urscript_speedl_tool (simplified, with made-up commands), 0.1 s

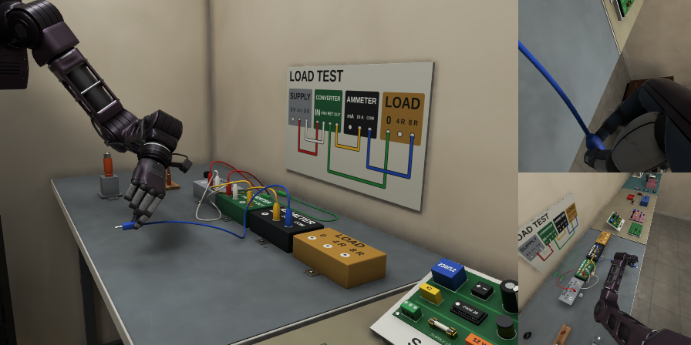R -224 259 752, -46 86 -22, 43 -1 -90, 3, tips 13 28 104, 13 49 105, 6 38 53, -9 35 47, -18 35 43. Base. Camera 337, 0 21 98, 100 0 0

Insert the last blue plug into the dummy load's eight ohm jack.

speedl(in_tool([-0.066, 0.107, -0.157, 0.00, 0.00, 0.00]), a=5)
rq_move(255)
set_thumb([0.000, 0.000, 0.000])
set_index([0.000, 0.000, 0.000])
set_middle([0.000, 0.000, 0.000])
set_ring([0.000, 0.000, 0.000])
set_little([0.000, 0.000, 0.000])
set_base([0.000, 0.000, 0.00])
